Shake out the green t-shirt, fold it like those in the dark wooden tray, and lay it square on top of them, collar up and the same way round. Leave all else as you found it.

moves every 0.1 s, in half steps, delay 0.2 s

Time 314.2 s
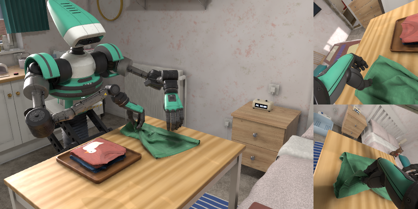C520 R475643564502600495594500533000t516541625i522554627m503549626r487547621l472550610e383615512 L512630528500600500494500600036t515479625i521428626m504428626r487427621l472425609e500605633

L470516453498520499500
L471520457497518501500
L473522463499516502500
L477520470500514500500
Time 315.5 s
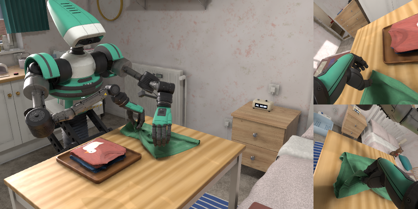C520 R475643563502600495594500533000t516541625i522554627m503549626r487547621l472550610e383615512 L501637510500600500518500598036t515479625i521428626m504428626r487427621l472425609e490603615

L498504493500506500500
L498506493500508500500
L497510490500512500500
L498514489500512500500
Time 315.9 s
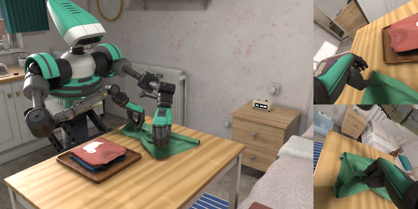C520 R475643563502600495594500533000t516541625i522554627m503549626r487547621l472550610e383615512 L501638510500600500521500598036t515479625i521428626m504428626r487427621l472425609e489603613

L498516489500512500500
L499518491498512499500
L500522494498514499500
L499526496500514500500
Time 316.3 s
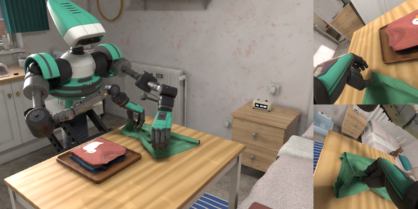C520 R475643563502600495594500533000t516541625i522554627m503549626r487547621l472550610e383615512 L500641507500600500529500596036t515479625i521428626m504428626r487427621l472425609e487601610

L497526497500512500500
L497528497500510500500e491492488
L498528499500510500500e493492491
L500524500500508500500e491492490
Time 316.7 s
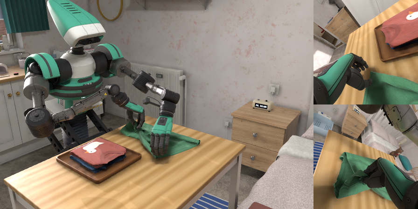C520 R475643563502600495594500533000t516541625i522554627m503549626r487547621l472550610e383615512 L500646506500600500538500593036t515479625i521428626m504428626r487427621l472425609e483601606

L500520500e492496493
L500514500498502499500e497498497
L499508502
L499504502500502500500
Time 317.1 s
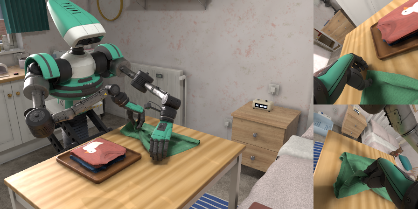C520 R475643563502600495594500533000t516541625i522554627m503549626r487547621l472550610e383615512 L500651506500600500542500591036t515479625i521428626m504428626r487427621l472425609e482599604

hold
hold
hold
Lt500496500i500504500m500504500r500503500l500503500
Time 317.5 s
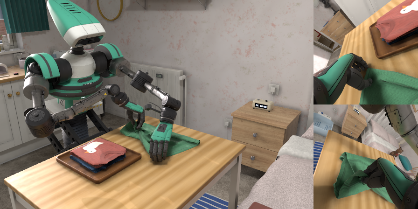C520 R475643564502600495594500533000t516541625i522554627m503549626r487547621l472550610e383615512 L500652506500600500544500590036t515479624i521428626m504428626r487427621l472425609e481599604

Lt500494500i500506500m500506500r500505500l500505500
L500502500i500506500l500505500
Lt500495500i500506500m500506500r500505500l500505500
Lt500495500i500506500m500506500r500505500l500505500
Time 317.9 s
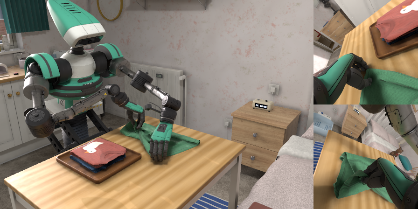C520 R475643564502600495594500533000t516541625i522554627m503549626r487547621l472550610e383615512 L500652506500600500544500590029t515476625i521432626m504432626r487430621l472428609e481599604

Lt500495500i500506500m500506500r500505500l500505500
Lt500495500i500506500m500506500r500505500l500505500
Lt500495500i500506500m500506500r500505500l500505500
Lt500494500i500506500m500506500r500505500l500505500
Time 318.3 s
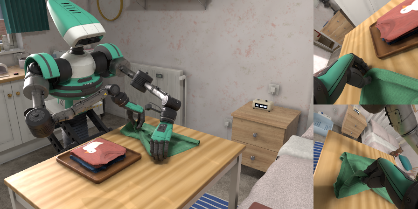C520 R475643564502600495594500533000t516541625i522554627m503549626r487547621l472550610e383615512 L500652506500600500544500590017t515471625i521439626m504439626r487436621l472434609e481599603

Lt500494499i500507499m500506499r500505500l500505500
Lt500493499i500507499m500506499r500505500l500505500
Lt500494499i500506499m500506499r500505500l500505500
Lt500495500i500505499m500505500r500505500l500505500
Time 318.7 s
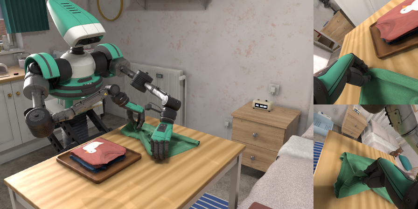C520 R475643564502600495594500533000t516541625i522554627m503549626r487547621l472550610e383615512 L500652506500600500544500590004t515466625i521447625m504446625r487442622l472441609e481599603

Lt500498500i500505499m500505500r500505500l500505500
Lt502483494i499510496m501504498r500507500l501507500
Lt504466485i498519492m501509495
Lt506455474i497525487m502512492
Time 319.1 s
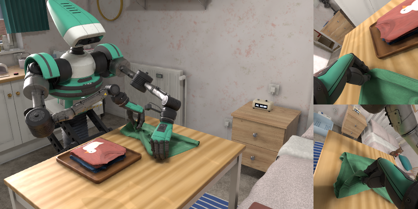C520 R475643564502600495594500533000t516541625i522554627m503549626r487547621l472550610e383615512 L500652506500600500544500590000t515465625i521449626m503451626r487448622l472447609e481599603

Lt506457475l500501500
Lt507458475
L498502499m502511494
Lt507460476
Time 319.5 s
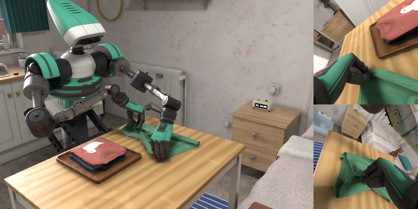C520 R475643564502600495594500533000t516541625i522554627m503549626r487547621l472550610e383615512 L500652506500600500544500590000t514461624i521448626m503452625r487453622l473451609e481599603

hold
hold
hold
hold
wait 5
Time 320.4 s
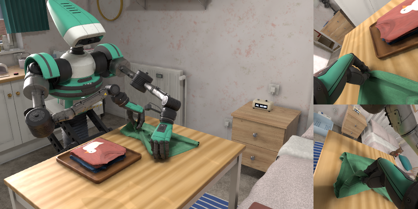C520 R475643564502600495594500533000t516541625i522554627m503549626r487547621l472550610e383615512 L500652506500600500544500590000t515460624i522448626m506451625r487453622l472451609e481599603

hold
hold
hold
Lm499513493
hold
hold
hold
hold
Lt507461477
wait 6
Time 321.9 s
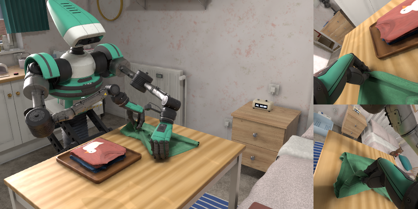C520 R475643564502600495594500533000t516541625i522554627m503549626r487547621l472550610e383615512 L500652506500600500544500590000t513458623i522448626m504450626r487453622l472451609e481599603

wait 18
R498498499 L502502501500498500500e507494505
R499494497 L502500501e511494506
R498490495 L502498501499496502500e512498509
R496488494 L503494499497494503500e511500510
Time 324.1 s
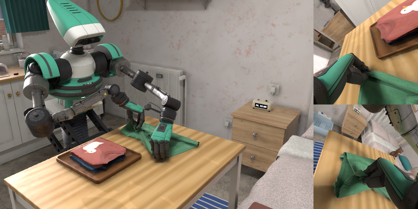C520 R474643563502600495594500533000t516541625i522554627m503549626r487547621l472550610e383615512 L500652506500600500543500590000t512457623i522448626m504450626r487453622l472451609e482598604

R493486491 L503490499496494501500
R491482490 L504486499496492501500
R490480488502500501500 L503484499495492502500
R488478485 L508482496495490502500
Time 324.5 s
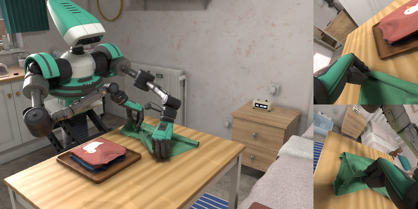C520 R473640562502600495594500533000t516541625i522554627m503549626r487547621l472550610e382614512 L501650506499600497540503592000t512456622i522448626m504449627r487453622l472451609e484598606

R488480485 L508482496495490502500
R486478484 L508480496495490502500
R486478484502500501500 L508480496495490502500
R488478485 L508480496495488502500
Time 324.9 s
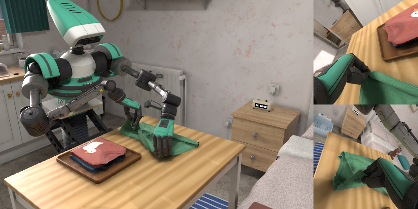C520 R471636559502600496595500533000t516541625i522554627m503549626r487547621l472550610e379612510 L502647505498600494533506594000t511456622i522448626m504449627r487453622l472451609e487599609

R489480483 L510480497496488501500
R489480483502500501500 L510480497496488501500
R488482481 L510480497496490501500
R489480479502500501500 L511478498494490500500
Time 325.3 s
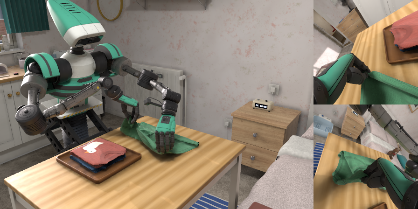C520 R469632556501600497595500533000t516541625i522554627m503549626r487547621l472550610e377610508 L504643504498599490525510596000t511455622i522449626m504449627r487453622l472451609e489599611

R489482479 L513478498494490500500
R488482481501500503500 L513478498495488502500
R490484481 L513480498495490502500
R492486482502500501500 L511482498496490501500
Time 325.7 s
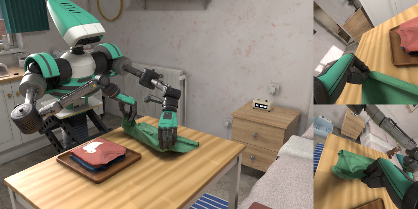C520 R466628551501600498595499533000t516541625i522554627m503549626r487547621l472550610e373608507 L506639504498599486518514597000t511455622i522449626m504449627r487453622l472451609e491598614

R493490485 L509486499498492499500
R494492487502500501500 L507488498497494501500
R496494492 L506490500497496501500
R498494493 L504494499
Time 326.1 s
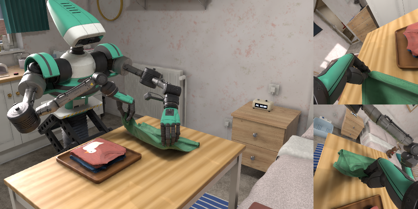C520 R465626548501600499595500532000t516541625i522554627m503549626r487547621l472550610e371607506 L508635503498599484512517598000t511455622i522449626m504449627r487453622l472451609e492597615

L502496501500498500500
L500498500
hold
hold
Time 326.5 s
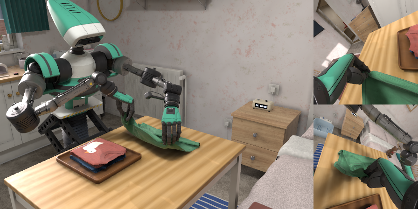C520 R464625547500600500595500533000t516541625i522554627m503549626r487547621l472550610e370606506 L509634503498598483510518598000t511455622i522449626m504449627r487453622l472451609e493597616

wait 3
R501502503 L502502501
R502504505 L503504503
R506506506 L506508506498498499500
R507508509498500499500 L508510507
R510510512496498499500 L510514508496498501500
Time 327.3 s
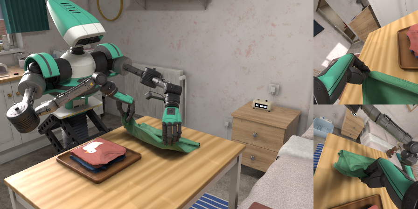C520 R465625547500600500595500533000t516541625i522554627m503549626r487547621l472550610e371606506 L510635503498598483510518598000t511455622i522449626m504449627r487453622l472451609e493597616

R512512515496498499500 L512514509
R514516516496500501500 L514516514496498501500
R515520516495500502500 L518514515494498500500e513510522
R517520517493500502500 L519512518492500499500
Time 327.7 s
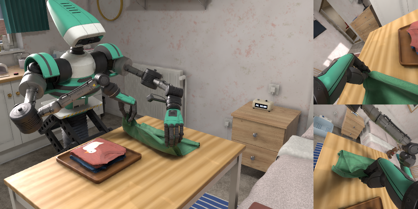C520 R467628550501600497594500533000t516541625i522554627m503549626r487547621l472550610e373608507 L512638505498598480509520598000t511455622i522449626m504449627r487453622l472451609e494599618

R517520517492500504500 L521508518491500501500
R517520519492500504500 L518506519489500502500
R515522518492500504500 L518508519489500502500
R514524516492502504500 L518512519491500501500
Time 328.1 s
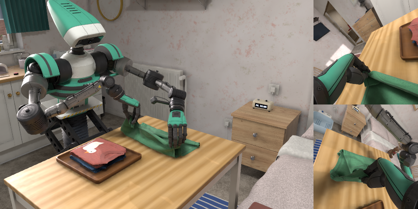C520 R470632553498600493594504533000t516541625i522554627m503549626r487547621l472550610e378609508 L516640508498597475508525596000t511455622i522449626m504449627r487453622l472451609e496602623

R512526513494502504500 L517512517492500499500
R512526513494500504500 L515516516492498499500
R510526512494500504500 L514518514491500501500
R509524512494500504500 L512520513
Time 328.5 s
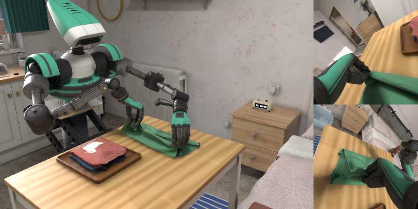C520 R473637556495599488594508532000t516541625i522554627m503549626r487547621l472550610e384610510 L520643512498595468508532594000t511455622i522449626m504449627r487453622l472451609e497606628

R507522509494500504500 L511520510496500501500
R506518506495500502500 L507516509496500501500
R504516506 L506514506496500501500
R502512505497500501500 L504510506
